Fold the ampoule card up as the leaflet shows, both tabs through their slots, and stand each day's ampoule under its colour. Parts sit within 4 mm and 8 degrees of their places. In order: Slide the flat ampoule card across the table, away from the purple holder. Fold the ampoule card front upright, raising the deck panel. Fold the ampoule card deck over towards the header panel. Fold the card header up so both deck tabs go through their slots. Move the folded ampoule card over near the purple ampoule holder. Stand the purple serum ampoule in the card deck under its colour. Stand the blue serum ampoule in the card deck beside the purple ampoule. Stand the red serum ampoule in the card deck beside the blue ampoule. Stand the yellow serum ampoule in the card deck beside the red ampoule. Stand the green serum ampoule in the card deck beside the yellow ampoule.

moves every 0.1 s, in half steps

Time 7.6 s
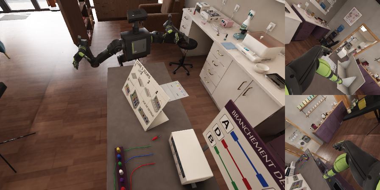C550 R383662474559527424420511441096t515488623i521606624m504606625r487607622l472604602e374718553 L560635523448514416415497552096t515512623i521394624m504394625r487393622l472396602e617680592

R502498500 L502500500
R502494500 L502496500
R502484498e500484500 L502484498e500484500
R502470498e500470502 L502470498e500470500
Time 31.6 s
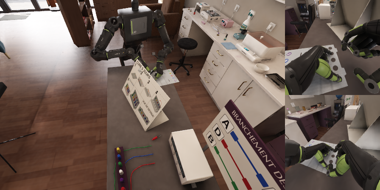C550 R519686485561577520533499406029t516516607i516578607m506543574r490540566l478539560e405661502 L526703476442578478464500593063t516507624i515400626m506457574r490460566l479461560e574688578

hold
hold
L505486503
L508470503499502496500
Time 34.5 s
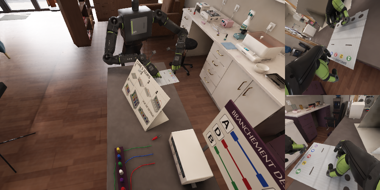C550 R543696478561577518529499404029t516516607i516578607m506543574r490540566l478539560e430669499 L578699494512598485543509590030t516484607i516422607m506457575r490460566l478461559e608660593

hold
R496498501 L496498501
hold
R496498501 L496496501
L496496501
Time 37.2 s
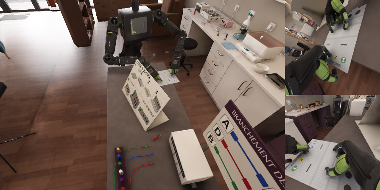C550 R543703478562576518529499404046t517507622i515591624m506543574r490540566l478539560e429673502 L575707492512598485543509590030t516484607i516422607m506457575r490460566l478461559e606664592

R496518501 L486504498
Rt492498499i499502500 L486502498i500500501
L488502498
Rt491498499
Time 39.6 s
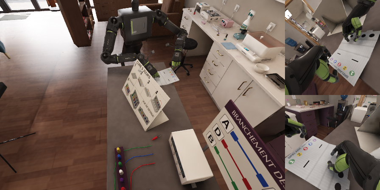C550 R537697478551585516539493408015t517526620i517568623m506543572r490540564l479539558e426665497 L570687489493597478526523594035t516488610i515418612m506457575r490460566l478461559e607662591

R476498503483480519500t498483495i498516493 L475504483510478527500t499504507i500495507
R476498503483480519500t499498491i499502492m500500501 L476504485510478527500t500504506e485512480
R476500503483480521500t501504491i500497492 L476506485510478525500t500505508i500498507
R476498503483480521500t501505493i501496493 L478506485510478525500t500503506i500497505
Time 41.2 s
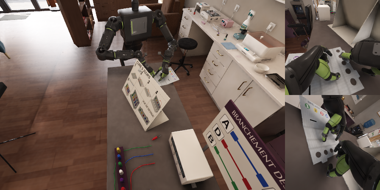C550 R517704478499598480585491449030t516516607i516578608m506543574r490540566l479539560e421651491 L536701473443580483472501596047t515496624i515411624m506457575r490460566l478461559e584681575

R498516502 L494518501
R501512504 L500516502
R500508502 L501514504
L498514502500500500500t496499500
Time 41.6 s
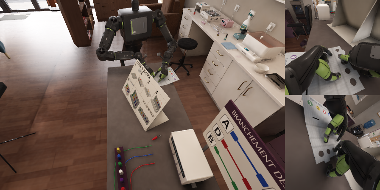C550 R517707478499598480585491449030t516516607i516578608m506543574r490540566l479539560e421653492 L536702473442580482472501596048t517496623i515410624m506457575r490460566l478461559e583681576

hold
Lt494499500
hold
hold
R505498503
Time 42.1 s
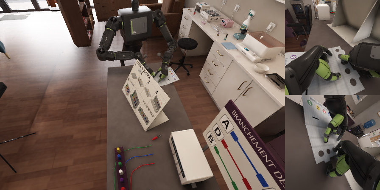C550 R517707478499598480585491449030t516516607i516578608m506543574r490540566l479539560e421653492 L536702473442579482472501596048t517497624i515411624m506457575r490460566l478461559e583681575

R511498504 L497516505t493498499
R513498504498500498500
R510498503497500496500
Lt492498499
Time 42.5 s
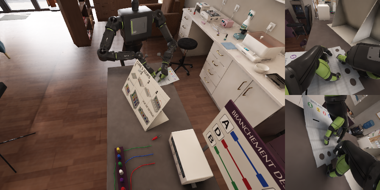C550 R520707479500598479585489449030t515515607i516578608m506543574r490540566l479539560e422654491 L536702473442579482472501596048t517496623i515410624m506457575r490460566l478461559e583681576

R502496502499500496500 L498516502t492498500
R504484501495500493500 Lt493498500
R507468503492500487500t501501499 Lt494498500
R513456506491498479500
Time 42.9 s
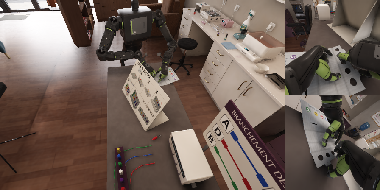C550 R520703479507597476584481449031t514515608i516578608m506543574r490540566l479539560e421654492 L536702473442579482472501596048t516497623i515411624m506457575r490460566l478461559e583681575

R519452507492500475500t502502498
R525460506498508472500t504502498e495514509
R523474503502520471500t500498502i499501502e504524512
R523484503504526475500 Lt494498500
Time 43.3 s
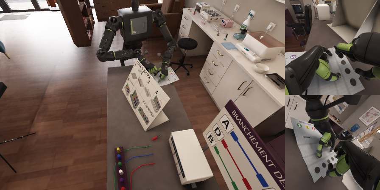C550 R526695480525593474573464442030t516516608i516579609m506543574r490540566l479539560e419657494 L536702473442579482472501596048t517497623i515411624m506457575r490460566l478461559e583681575

R525492504509530480500t498495505i499503505
R527490502510532484500 Li499501500
R529486504510534486500t500496505i500504506 Lt495498500
R527490504510534486500t500498503
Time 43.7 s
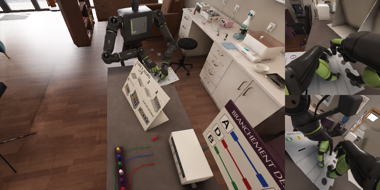C550 R533693481530592475552463423038t515511613i515583615m506543574r490540566l479539560e428665496 L536702473442579483472501596048t517497623i515411624m506457575r490460566l478461559e583681575

R521494503508532485500t500497505i500504506
R497490496504524487500t500497505
R470488490503518492500t500497505i500503504e484500502
R456492486503514492500t502497506i500503505 Lt495497500i498500500
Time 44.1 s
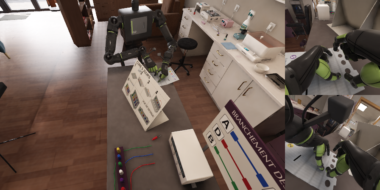C550 R531691479533591474534462414044t515506620i515588621m506543574r490540566l479539560e432669499 L536702473442579482472501596048t517497623i515411624m506457575r490460566l478461559e583681575

R451498483504512489500t500497505i500504505 L497514505t495499502i498497502
R455508482508512487500t500497503i500504503 L494504503502498498500t496500502
R463516483512512486500t501496502i500503501 L498494502502496498500t496501501i499496501
R476514485518508485500t502494501i500503500 L519488507t496502500
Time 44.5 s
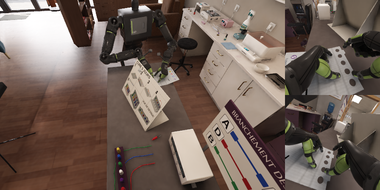C550 R522694475540589478523467408052t516502624i515593625m506543574r490540566l479539560e422670501 L536702473443580483471500596049t514496625i514408626m506457575r490460566l478461559e583681575

R484510488522504483500t500494500i501504500 L545482516t499497500i501505500m500500499
R493506491521500479500t498495500i500504500e466490505 L560490522t502483500i502519500m500500497r500500498l501499498
R497504492523496474500t498494500i500505500 L557506520t503469497i503532497r500500497
R501502490524492472500 L536518513t501507499i500492499m500500501r500500501l500500501
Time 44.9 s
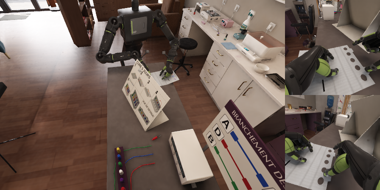C550 R522695473554584495520481404063t515494625i515600625m506543574r490540566l479539560e414668503 L548701477443580482471501596016t515475624i516432625m506457572r490460564l479460558e589679581

R505502491524488472500t500495499i500504499 L513524504
R513498492522488472500 L500518502t499523500i499480500
R521492495522488472500t500496499i500505499 Lt496517498i499490499
R530490498522488471500 Lt495514498i499493499
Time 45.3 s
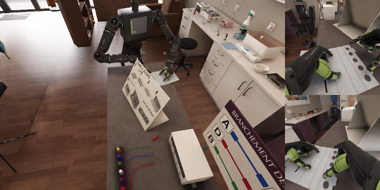C550 R526694473570570515527495404070t515489623i515605624m506543574r490540566l479539560e410667504 L548702476443580481471502596048t519497624i516412626m506457574r490460566l478461560e589679582

R534488499520492471500 Lt494510498i499492499
R535490505518496469500 L499514504t493507499i498493499
R538492511513498468500 Lt494505499
R539498515510500470500 Lt494504499
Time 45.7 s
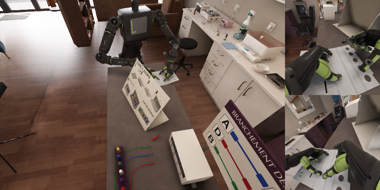C550 R535691474583549526530501404070t515488623i515604624m506543574r490540566l479539560e413670505 L548702476442580481471502596055t518502624i516407625m506457574r490460566l478461560e589679582

R538504513508502471500 L499514506502500500500t493503499i498497499
R534510511508500471500 L499512506500500502500t492502500
R530514510506500473500 L501512504501500504500t491501500i497498500
R524514509505502477500 L501512504501500506500
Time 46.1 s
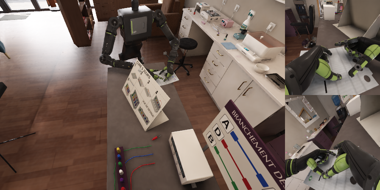C550 R542693477591529528529501404070t515488623i515604624m506543574r490540566l479539560e419679511 L548702476440578480470501596055t517502624i515405625m506457574r490460566l478461560e589679582

R520512509505502481500 L501512506499500506500t490500499i498500501l501500500
R517508508506500485500 L501512506499502506500i499501500
R515502504502500488500 L503510506501502506500t490502499i499498500
R508500503501500494500 L509500507502500500500
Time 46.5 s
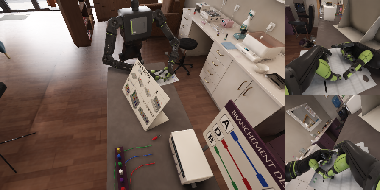C550 R546694478594518529529501404070t515488623i515604624m506543574r490540566l479539560e423684515 L549702477436574480471501596056t515502624i514404626m506457574r490460566l479461560e589680584

L520490509501500496500t491505499i500496500
L530476512503500490500
L536466513504500485500t496506499i501497500e530470498
L542460512502500488500t504502501
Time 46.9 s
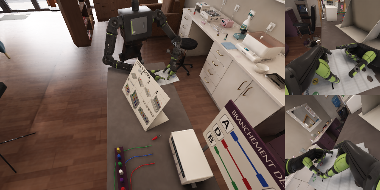C550 R546694478594518529529501404070t515488623i515604624m506543574r490540566l479539560e423684515 L556697479442580482471501596066t507509623i514400625m506457574r490460566l479461560e594676585

L550464513501500494500t507503500i501497499
L563466515t507501500
L573468518500500502500t504503499i501495498
L574480520499500506500
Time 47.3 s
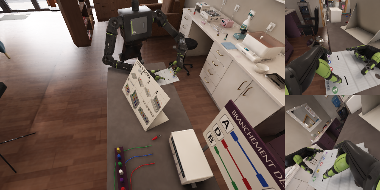C550 R546694478594518529529501404070t515488623i515604624m506543574r490540566l479539560e423684515 L571690483443580482470501596067t515511623i515400625m506457574r490460566l479461560e601670589

L570494520497500508500
L559510518497500508500t500501500
L548522513497500507500
L529528508499500504500
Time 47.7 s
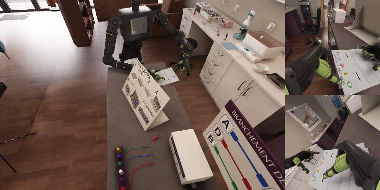C550 R546694478594518529529501404070t515488623i515604624m506543574r490540566l479539560e423684515 L583694486438576480471501596070t515512623i516399625m506457574r490460566l479461560e603668594

L511524504
L501514504500500502500
L498504502
hold
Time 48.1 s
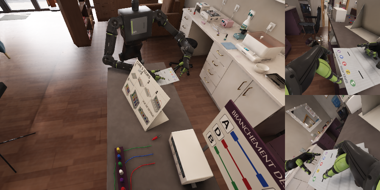C550 R546694478594518529529501404070t515488623i515604624m506543574r490540566l479539560e423684515 L584697486437575480471501596070t515512623i516399625m506457574r490460566l479461560e603669595

hold
hold
hold
L496496501
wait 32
R490492503489498510500i500499500 L490486499501504496500t500498501i499498499
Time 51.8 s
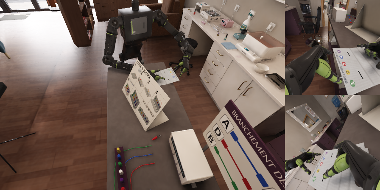C550 R546694478594518529529501404070t515488623i515604624m506543574r490540566l479539560e423684515 L584697486437575480471501596070t515512623i516399625m506457574r490460566l479461560e603669595

R482486505479494519500t500507502i500493502m500500499r500500499l500500499 L483476496503508492500t500494502i499500500
R481484505473492524500t500504501i500498500m500501500r500500501l501500500 L475476494503508490500t500490502i500504501m500500499r500500499l500500499
R481484507473492524500t500506501i500499500m500500501r500500501e477466469 L468480490501506490500t500497501i500502500m500500501r499500500l500501500
R481484507475494524500t500509502i500496501m500500499r500500499e480464471 L465488493501504492500t500494501i500505501m500500499r500500499l500500499
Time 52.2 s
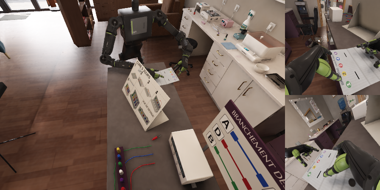C550 R542692479588538528535488407061t515494625i515596627m506544574r490540566l479539559e418678510 L579693485442580485476501597060t515504625i515403626m506457574r490460566l479461559e603668591

R481484507475494524500t500504500i500502499m500499500r500500499 L463494493501502494500t500482502i500517502m500500497r500500497l500500498
R483486509475492522500t500502499 L463500493501500496500t500498499i500502499m500500501r500500501l500500501
R483488509473492524500i500504498m500500501r500500501 L461502494501500496500t500503498i500497498m500500502l500500501
R481490507475492524500t500502499i500504498 L463502495501500496500t500506498i500495498m500500502r500500502
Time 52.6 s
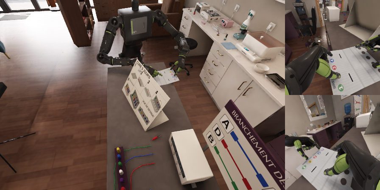C550 R538691480578558522542476413054t515499624i515593627m506543574r490540566l479539559e415671505 L571693483445582486476500597051t515499625i515408626m506457574r490460566l479461559e601669588

R479492505475492524500t500505500i500498498 L465502495499500496500t500498500i500502500
R481496507475494524500i500497498 L469506496499500496500t501483501i501518501m500500497r500499498l500500498
R481500507475494524500t500507501i500502500m500500499r500500499 L475512498t500496499i500502499m500500499r500499500l501500500
R479502505475492524500t501520498i500488501m500500497r500500498l500500498 L484516498t500490500i500509500m500500499r500500499l501500500
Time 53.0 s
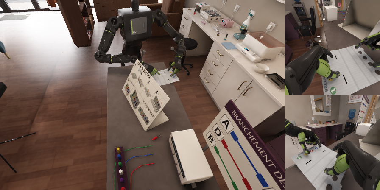C550 R533691480566574513551468420049t515504625i515593626m506543575r490540566l479539560e412665501 L565695482447584486476501597038t516490625i515418626m506457573r490459565l479461559e599670586

R479504505473492524500t500503495i500495495m500500499r499500500l499500500 L492516501t499507499i499493498m500500502r500500501l500500501
R479506505473492524500t500498492m500500501r500500501l500500501 L496516503t499505499
R479508505475494524500i500502491l500500501e494480489 L498516502m500500501
R477510505475494524500t500501492i500498492e496480488 L498514502t500502499
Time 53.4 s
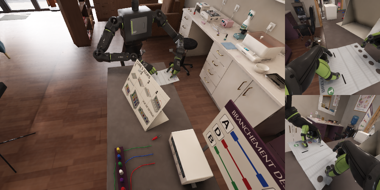C550 R528693480551586499562462431040t515509618i515585621m506543574r490540566l479539560e411660499 L564699481447584486476501597046t515495624i515412624m506457574r490459566l478461559e598672586

R477510505475492524500i500496492 L498510502500500498500
R477510505475492524500t500507497i500495500m500500499r500500499l500500499 L498506500t499500500
R479510505475494524500t498501499i500499498m500501500r499500500l501500500 L500504500t500501500
R479514505475494522500t500499499m500500501 L500504502t501500500
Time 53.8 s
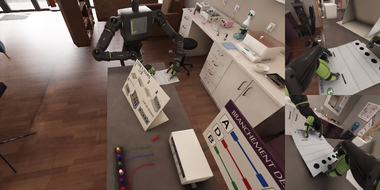C550 R522696480536592483572461442032t515514612i515580615m506544574r490540566l479539559e410658498 L564701481448584486476501597047t514496624i514411624m506457574r490459566l478461559e598673586

R481518507477494522500m500500501 L498504502t501500500
R486522504486496514500i500501499 L498506502
R494522503r501500500 L500506502
R496514503 Lt497500500
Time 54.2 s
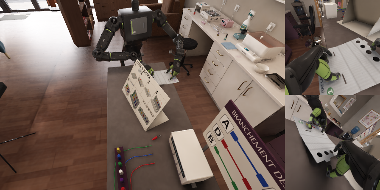C550 R519701481527592473577462449035t515512612i515581613m506544575r490540566l479539560e410659498 L564702481447584486476501597047t516496624i515411624m506457574r490459566l478461559e597673586

R498504502500500500500 L498502502
Lt495499500
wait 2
Lt495499499
hold
R502498502 Lt495499499
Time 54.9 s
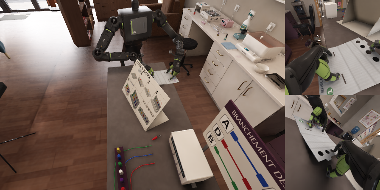C550 R519702481527592474577462449035t515512612i515582612m506544575r491540566l479539560e410659499 L564702481447584487476501597047t515496623i514411624m506457574r490459566l478461559e597673586

hold
R502496500
Lt496499500
R500498502
hold
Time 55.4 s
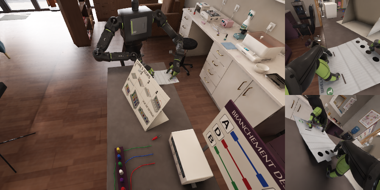C550 R519702480527592474577462449035t515512612i515582612m506544575r491540566l479539560e410659498 L564702481447584487476501597047t515496623i514411624m506457574r490459566l478461559e597673586

R509502505
R519504505
R523504507
R525502506e527504492
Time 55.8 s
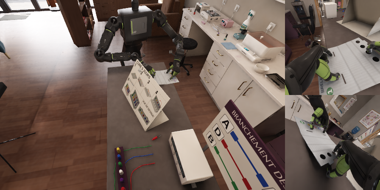C550 R523703481527592474577462449035t515512612i515582612m506544575r491540566l479539560e414661498 L564702481447584487476501597047t515496623i514411624m506457574r490459566l478461559e597673586

R523498507
R517498506 L500500502
R509498505 L496486503
L492472501t497499500
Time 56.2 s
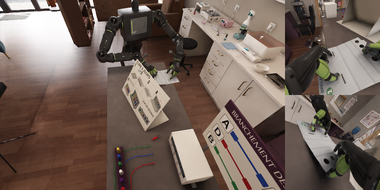C550 R527703482527593474577463449036t515512612i515582612m506544575r491540566l479539560e418662497 L564701481447584487476500597046t512495623i514411624m506457574r490459566l478461559e597673586

L482466499t502500501
L471472496t504501501
L452484493500500502500
L436492489499500504500t502500500
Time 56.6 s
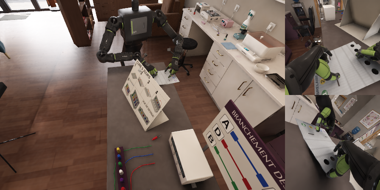C550 R527703483527592473577462449036t515512612i515582612m506544575r491540566l479539560e418662497 L557696480447584486476501597047t515496624i514411624m506457574r490459566l478461559e596673583

L423494487
L421494485500500502500e468512464
L427498486499500504500
L440506491499500504500
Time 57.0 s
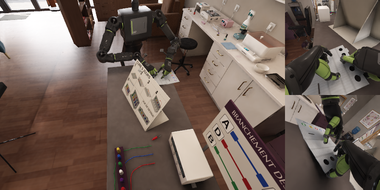C550 R527703482527592474577462449036t515512612i515582612m506544575r491540566l479539560e418662497 L541695476445582486476501597047t515496624i514411624m506457574r490459566l478461559e589676576

L461516496499500504500
L482524499499500506500
L494524501
L498520502
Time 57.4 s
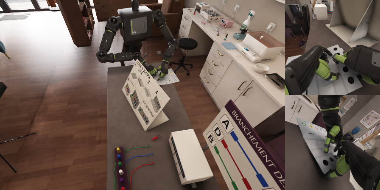C550 R527703482527592474577462449036t515512612i515582612m506544575r491540566l479539560e418662497 L535700475442580486476500597047t515496624i514411624m506457574r490459566l478461559e585679576

L500516502t498500500
L501516504
L501518504i500499500
Rt499500500 L501520504t496500499
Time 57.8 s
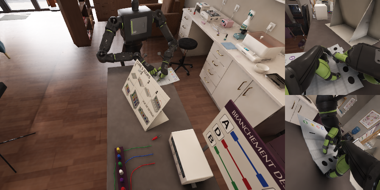C550 R527703483527592473577462449036t516512612i515582612m506544575r491540566l479539560e418662497 L535702475441580485476501597047t517496624i515411624m506457574r490459566l478461559e585680576

L499520504t496499499i500499500
hold
Lt494499500
Lt493499500i498499500
Rt500501499
Lt492498500i498498500
Lt491498500
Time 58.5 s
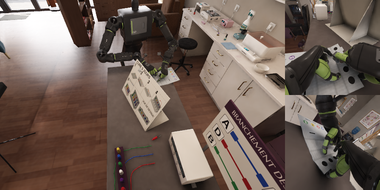C550 R527703483528592473577462449036t515511612i515582612m506544575r491540566l479539560e418662497 L535702475441579485476501597047t517497623i516412624m506457574r490459566l478461559e585680576

R500496500e504480487 Li498498500
Re506460475 L499518504t494498500
Rt500501500e510452472 Lt495498499
R500494500t500502500e512452474 Lt496499499
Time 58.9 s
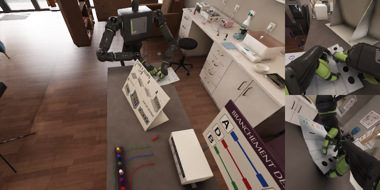C550 R527703483528592473577462449036t515511612i515582612m506544575r491540566l479539560e419655493 L535702475441579485476501597047t517496623i515411624m506457574r490459566l478461559e585680576

R500494500500500500500e515452476
Re513458480 Lt495498500i498497500
R500496500
Rt500502499
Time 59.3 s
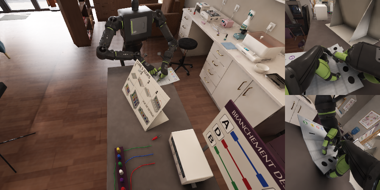C550 R527703483528592473577462449036t515511612i515582612m506544575r491540566l479539560e422648490 L535702475441579485476501597047t517496623i515411624m506457574r490459566l478461559e585680577

L499518504502500498500
hold
Li498498499
R500496498
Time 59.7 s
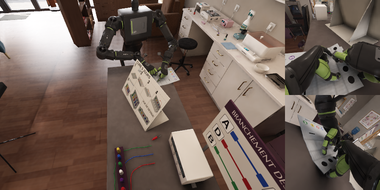C550 R527703483528592473577462449036t515512612i515582612m506544575r491540566l479539560e422648489 L535702475441579485477501597047t517496623i515410624m506457574r490459566l478461559e585680577

R499490496500498500500 Lt494499500
R499482494500496500500t499502499
R499478496502496500500
R504476499504502499500 Lt496500500
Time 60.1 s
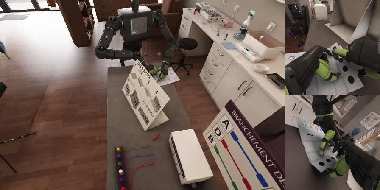C550 R527700482528592475578462450035t515512612i515582612m506544575r491540566l479539560e421646489 L535702475441579485477501597047t517496623i515411624m506457574r490459566l478461559e585680576

R510472501504518497500e523490491
R516470502505530495500e537500491 Li499498500
R521474503509532493500
R523480505511530490500t500501501i500501501
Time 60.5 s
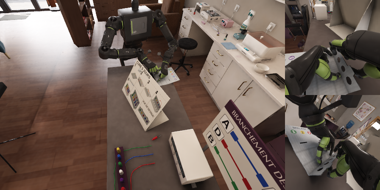C550 R530695481527593474564462433035t514512611i515582612m506544575r491540566l479539560e427646488 L535702475441580485477501597047t517496623i515411624m506457574r490459566l478461559e585680576

R525486506510530488500 L499518504
R527492506510532486500t501499503i500502504
R525496504508532487500t502499503i500502503
R516498502506528487500t503496506i500504506
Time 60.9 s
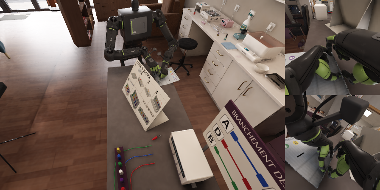C550 R536692482530592473543462418040t510509615i515585616m506544575r491540566l479539560e436652489 L535702475441580485477501597047t517496623i515411624m506457574r490459566l478461559e585680576

R493494497506522489500t505498507 Li498498500
R471492492504518489500t507498507i500504506e480504503
R456498490503516490500t508499506i500503505e462502504
R450504487504514489500t506497504i500504504e453506507 L498514502t495502502i498495501
